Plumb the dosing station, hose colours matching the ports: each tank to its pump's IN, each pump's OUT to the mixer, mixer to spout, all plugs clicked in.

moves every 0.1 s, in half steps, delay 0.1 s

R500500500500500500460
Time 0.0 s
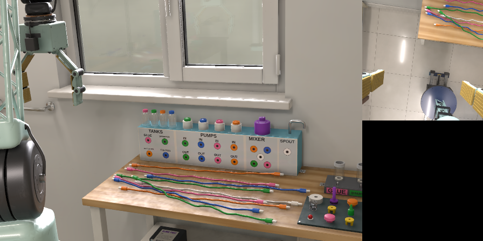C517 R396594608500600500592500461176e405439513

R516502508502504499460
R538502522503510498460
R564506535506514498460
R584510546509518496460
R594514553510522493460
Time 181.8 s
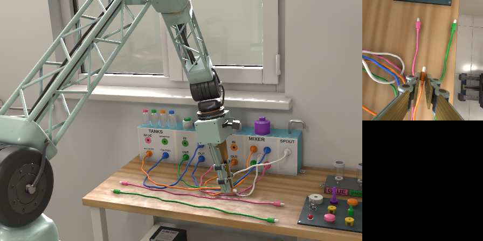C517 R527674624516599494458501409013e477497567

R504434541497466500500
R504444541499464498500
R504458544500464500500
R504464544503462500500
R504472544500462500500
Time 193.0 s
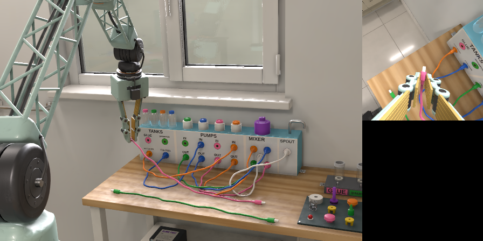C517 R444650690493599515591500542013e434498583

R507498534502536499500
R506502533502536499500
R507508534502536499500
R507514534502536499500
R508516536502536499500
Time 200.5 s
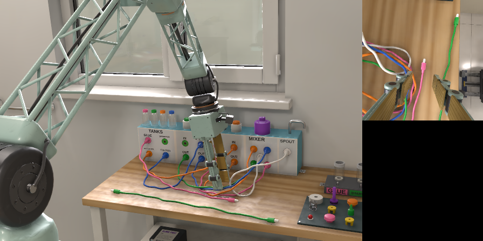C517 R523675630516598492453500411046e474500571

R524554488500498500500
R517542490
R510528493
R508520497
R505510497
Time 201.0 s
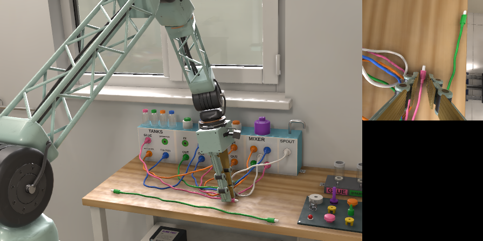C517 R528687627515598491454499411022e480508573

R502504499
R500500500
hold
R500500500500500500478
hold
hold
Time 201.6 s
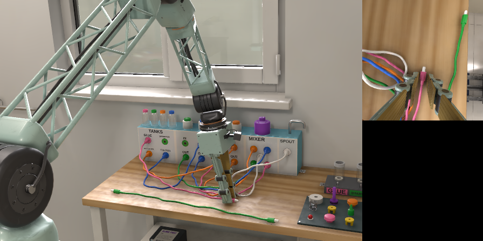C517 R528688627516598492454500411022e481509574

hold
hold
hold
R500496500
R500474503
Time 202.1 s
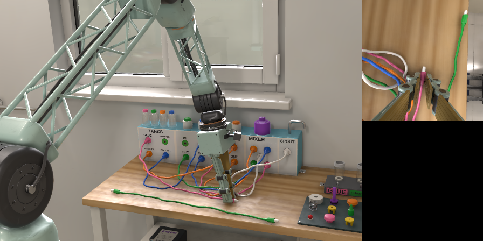C517 R528688627516598492454500411013e481509574

R499446506500496500500
R496420512500488500500
R493406522498478501500
R491410533498472501500
R490422539498468501500
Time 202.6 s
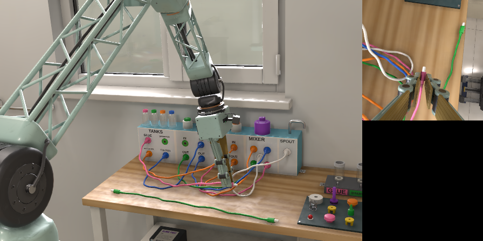C517 R528671630517598494463501407013e476498568

R491440543498464501500
R491450543500464500500
R492462545500464500500
R492468545500464500500
R492476547502464499500
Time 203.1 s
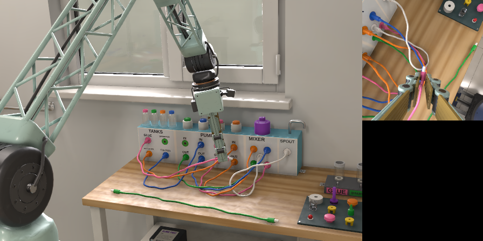C517 R525655641517598498496499400013e471491566

R491480546503464500500
R492486547503464500500
R492490547503464500500
R492496547502464499500
R493498546502464499500
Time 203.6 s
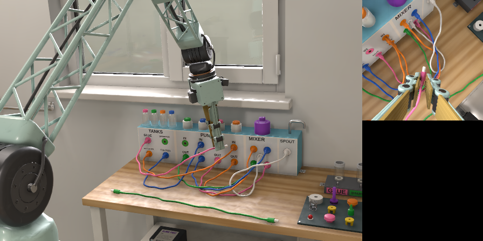C517 R523650654517598505530499405013e468492568

R495504548503464500500
R493506549503464500500
R493508549503464500500
R493512546503464500500
R495518545503464500500
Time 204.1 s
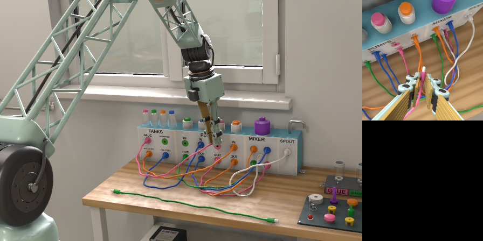C517 R521650667514599510561499421013e468498572

R495520545503464500500
R496526547502464499500
R499530547503464500500
R501538550503468500500
R507544551504472499500
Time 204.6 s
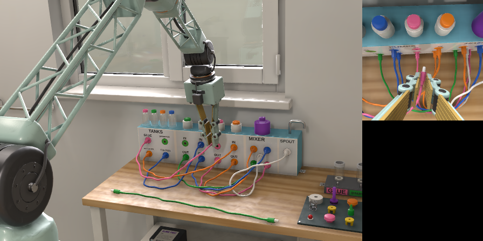C517 R520657680510599513584499446013e470509579

R506542543504480499500
R508534529504490499500
R506518515
hold
hold
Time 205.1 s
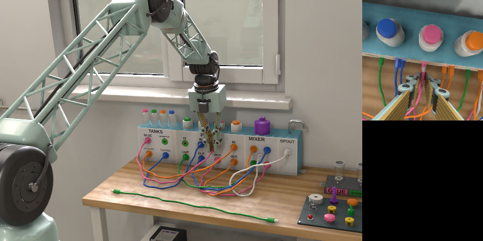C517 R521666690507598516592500460013e473522585

R499498498500500500500
R500500500
hold
R505500507
R506498513
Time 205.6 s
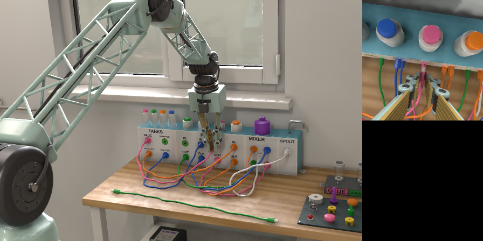C517 R522666690507598516592500460013e473522585

R508500519498500501500
R509500520
R509502520
R509500523503500498500
R511498526
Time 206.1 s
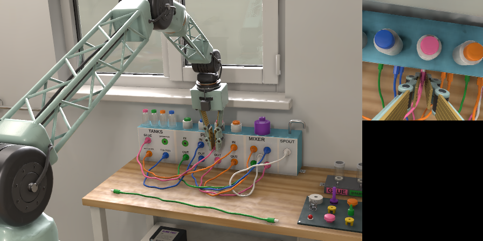C517 R523666694506599515592500460013e474527587

R512498528
R512496528
R511496522508500497500
R511496522
R509494520
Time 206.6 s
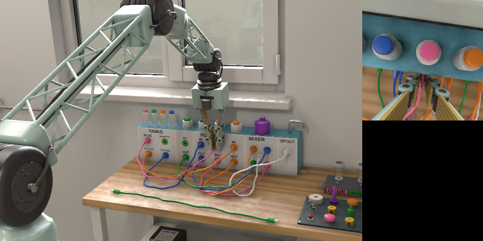C517 R524666695506599513592500460013e474530588

R503496508
R498500494505500497500
R497500492
hold
hold
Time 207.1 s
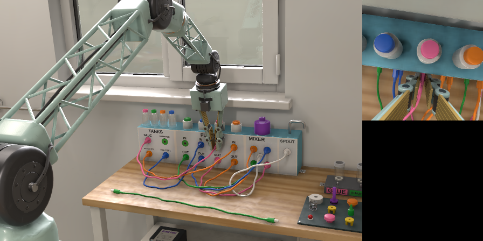C517 R524666695509598517592499460013e473526587

R498498494498500501510
R498496494
hold
hold
R500498500
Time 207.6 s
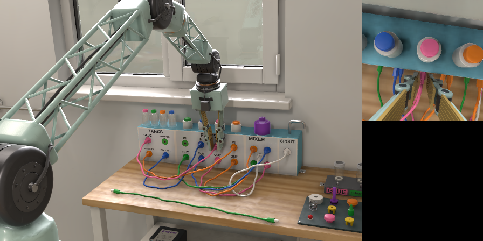C517 R524665694508598516592499460023e474526587

R499494498
R493476490500498500500
R486456480500492500500
R471448469498482501500
R456454462498472501500
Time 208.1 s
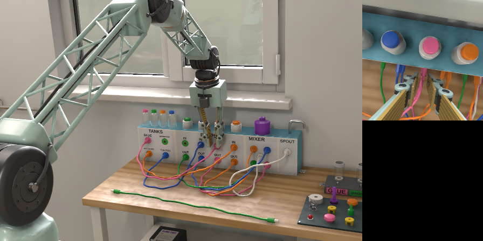C517 R522660692507598517593499463023e472520584

R448470461498466501500
R446482465498464501537
R443494467497464502500
R436496465497464502500
R433498464497466502500
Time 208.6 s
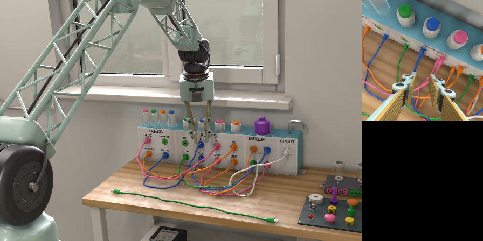C517 R508653682503598518600499493038e466504577

R427498463497466502500
R425500460497464502500
R422500459497464502500
R421504461497464502500
R420504459497464502500
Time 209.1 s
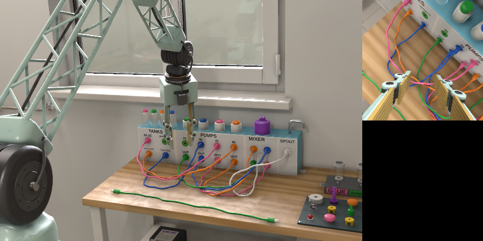C517 R488652672497598518596498526060e458493573

R422506459497466502500
R421508461498466504500
R422512462497464502500
R429514465497464502500
R431518468497464502500
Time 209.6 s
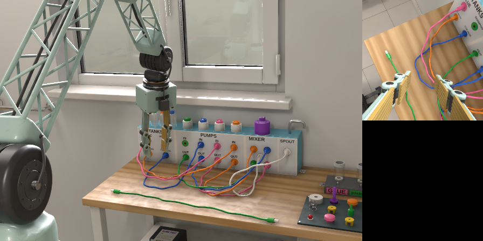C517 R466654661492598516582498557060e449486570

R436522469497466502500
R439528472497466502500
R444534476498466504500
R447542481498466504500
R454544486498470501500
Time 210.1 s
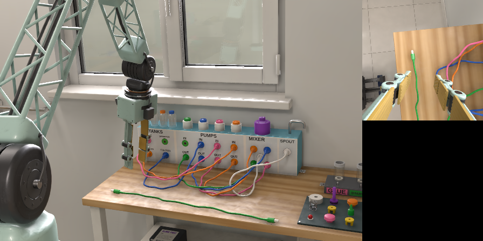C517 R449661653487599511559499581060e442486572

R464542494498480501500
R477534499500490503500
R490520503
hold
R500498500500500500500
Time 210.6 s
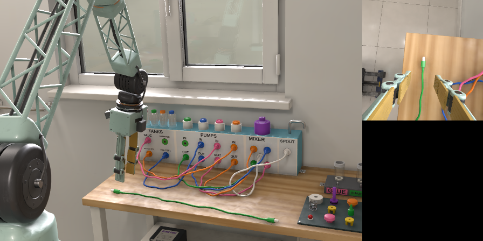C517 R440671651485599508544500590060e439492578

hold
hold
R497516502502496503462
R491534504503492508500
R486552508504492509500
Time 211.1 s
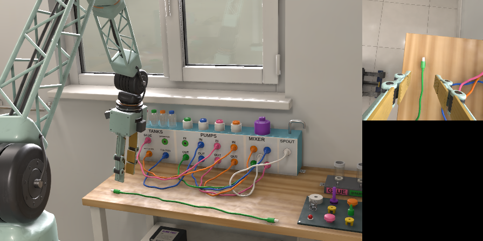C517 R440672651484598508543500590060e439492578

R480556509504492509500
R477550509
R478540511502498503500
R482528505
R491520504
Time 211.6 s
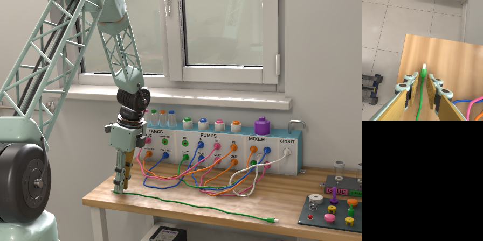C517 R435685654477597508538501593022e440503585

R496510501
hold
hold
R500504500501500502490
R500504500501500502490
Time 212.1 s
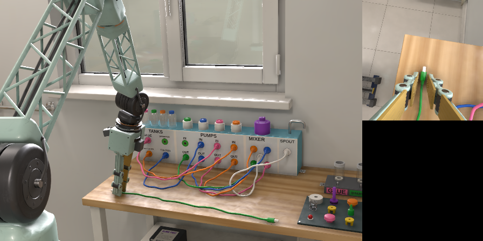C517 R433688654477597509538500593022e440505587

R500504500500500500490
R498502501500500500493
R500502500500500500493
R500502500500500500493
hold
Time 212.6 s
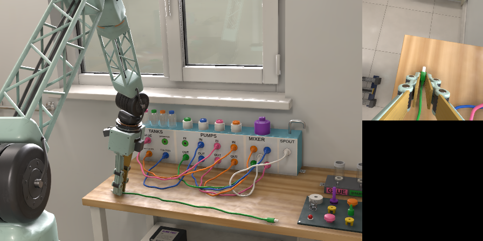C517 R433688654477597509538500593013e440505587

hold
R501488502
R501464502500502500500
R506434505500508500500
R512412514499516498500
R516408523497522500500
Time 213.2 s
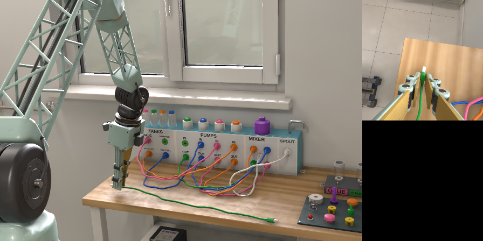C517 R434680655477597511540499591013e439499583

R519414531497530500500
R524430534499534498500
R527442538499534498500
R526454540499536498500
R526464540499536498500
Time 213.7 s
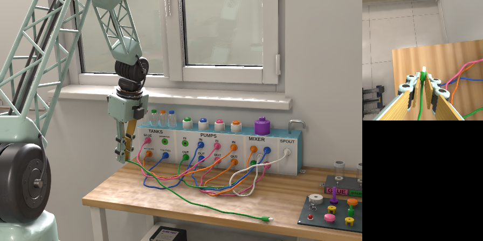C517 R440658663482597515564500577013e438487574

R527470542500536497500
R528476544500534497500
R528484544500534497500
R528488544500536497500
R528492544500536497500
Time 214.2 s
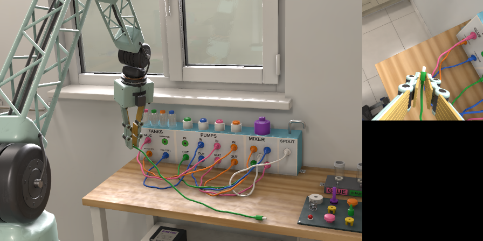C517 R447651675489598518586501551013e438488575

R528498546500534497500
R528502546499536498500
R527504545499536498500
R527508545500536497500
R527510545500534497500
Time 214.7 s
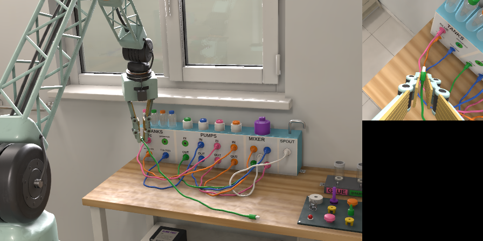C517 R455650687495598518598501519013e439495580

R528514544500534497500
R528518544502536499500
R526524543502536499500
R524528544500536497500
R525536546500534497500
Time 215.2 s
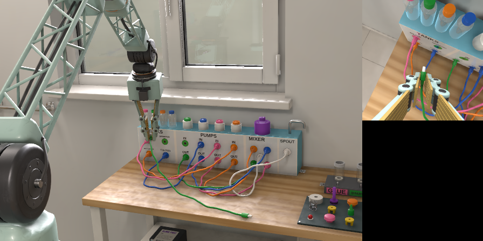C517 R463654699502599516599501484013e440507588

R527544549502530499500
R525546546502522499500
R517538534503514498500
R511522522
R504508509
